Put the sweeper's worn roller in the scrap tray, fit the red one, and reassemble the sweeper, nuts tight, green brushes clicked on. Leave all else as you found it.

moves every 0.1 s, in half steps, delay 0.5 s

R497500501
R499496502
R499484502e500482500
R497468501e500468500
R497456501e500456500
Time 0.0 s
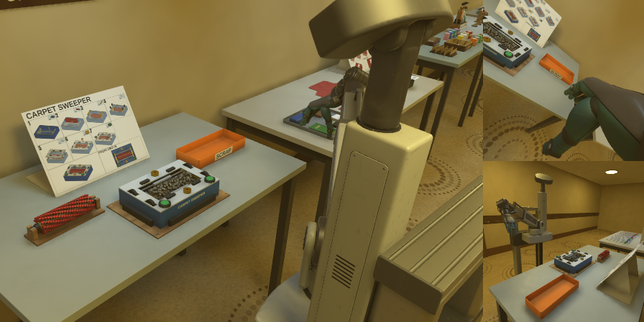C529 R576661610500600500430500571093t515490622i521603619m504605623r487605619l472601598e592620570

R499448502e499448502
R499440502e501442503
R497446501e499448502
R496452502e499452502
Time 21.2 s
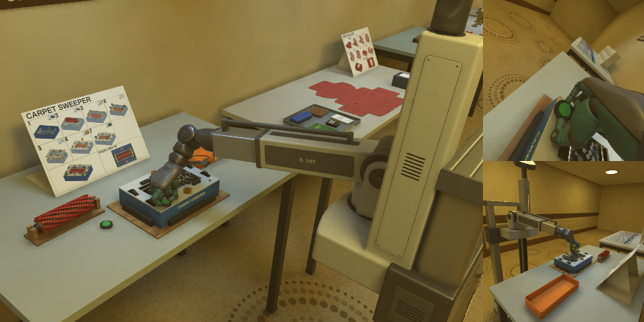C529 R455712557494600493438491422013t517524605i518571604m507533570r492529564l483531556e494660572

R502480501t500506498
R500492503i500494498
hold
hold
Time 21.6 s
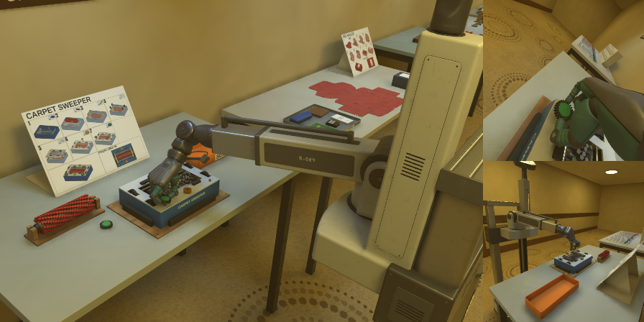C529 R455707556497600496438495422014t517524605i518572604m507533570r492529563l483531556e492655571

R472500486500512500500
R441498470500528500500
R412498455500542500500t501507498i501493498
R393498447500550500500t501508497i501492497
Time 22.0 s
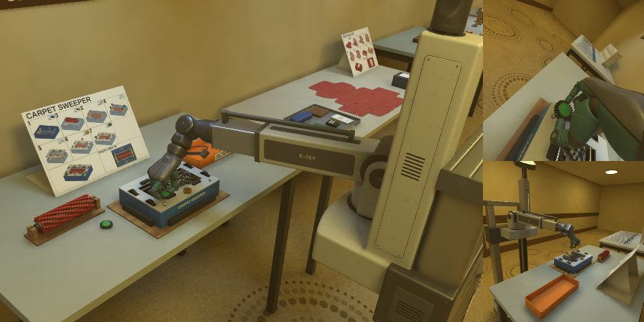C529 R455704556497600496438495422014t516523604i517573605m507533570r492529563l483531556e492652571

R381496442500554500500t501509497i502491497
R380496440502556501500t501511497i502490496
R382496440500556503500t501512496i502488495
R382494440500556503500t501513496i502487495
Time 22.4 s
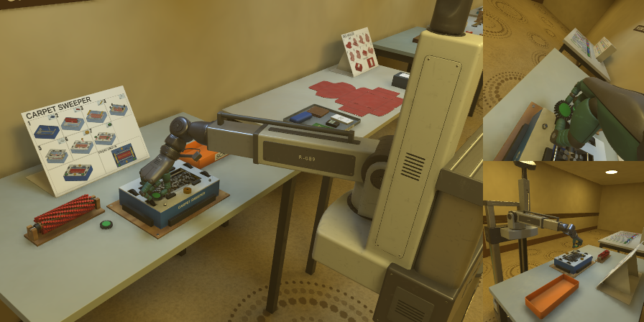C529 R444704551497600497425496434014t516523604i517573605m507533570r492529563l483531556e486652563

R381496439500558503500
R384504442500558503500
R404530451502546504500
R430560465502532504500
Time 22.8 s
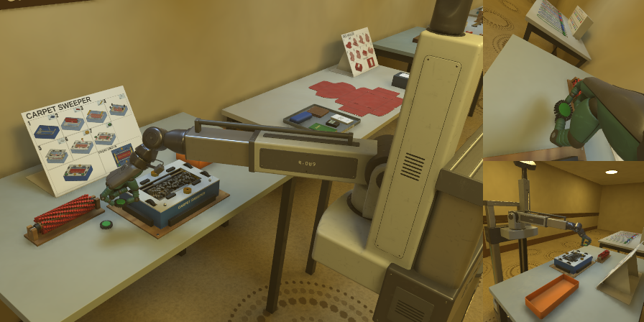C529 R418703538498600499405497468014t517524605i517572604m507533570r492529563l483531556e469652545

R460586482
R485596495
R500588500
R502570501500502500500
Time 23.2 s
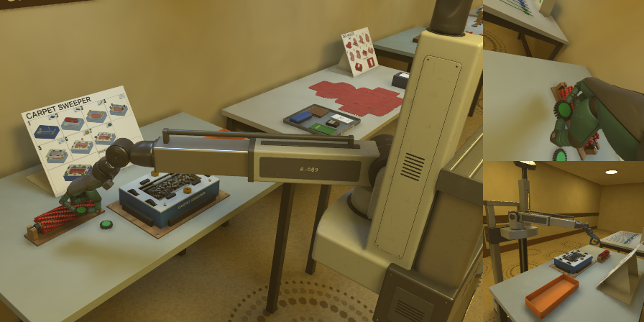C529 R395706526497600500400497507013t517524605i517572604m507533570r492529563l483531556e450654525

R502540501
R500516503t500509497i501492497
R500504503t500503499i500497499r500500499
Rt500499500i500501500r500500501l500500501
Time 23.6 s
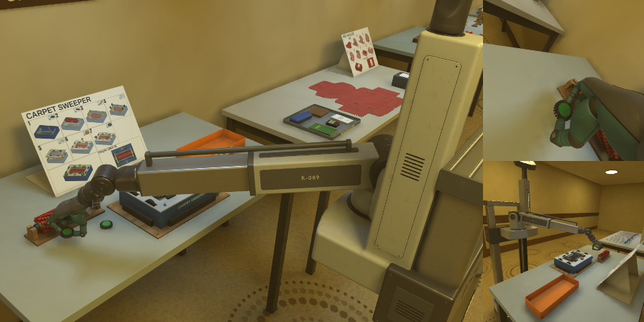C529 R390725523496600501401496514013t517524605i517572604m507533570r492529563l483531556e445671521

Rr499500500l499500500
Rt500499500r500500499l501500500
Ri500501500r500500499l501500500
Rt500497501i500503499
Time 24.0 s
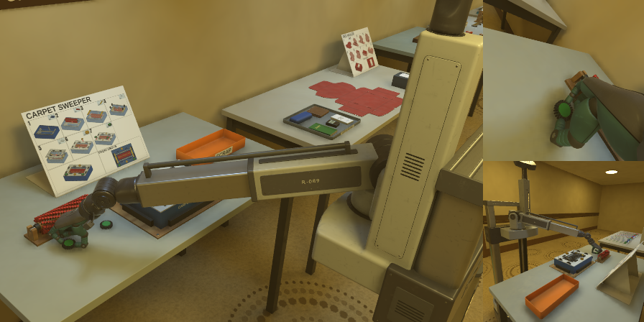C529 R390730523496600501401496514014t516523605i517572604m507533570r492529563l483531556e444675520

Rt499495502i499505500m500500505r500500503l500500502
Rm500501511l500500508
Rt500498501i500502501m500501511r499501509l500499508
Ri500500501m499503510r499501506l500500506
Rt501500499m499503507r500501504
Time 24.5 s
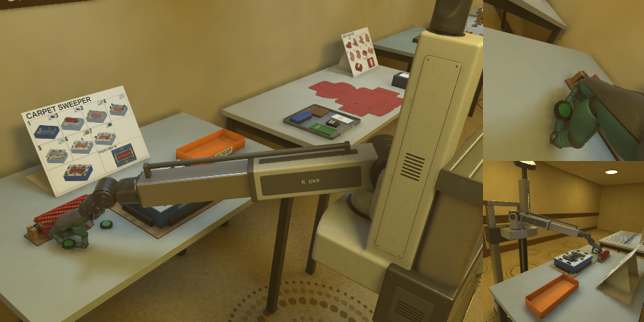C529 R390730523496600501401496514017t517521605i517575604m507533570r492529564l483531556e444675520

Rr500501503l500501502
Rr500501503l500501502
Rm500501501r500501503l500501502
R502498501r500501503l500501505
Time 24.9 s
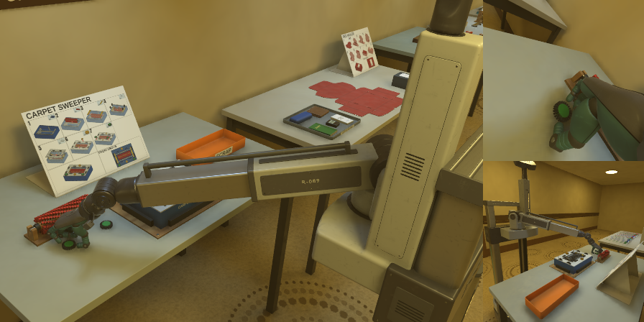C529 R390730523496600501401496514024t516518607i517578605m506534583r492529572l482530564e444675520

R502490501
R500478503
R500464503
R500450503
R502442501
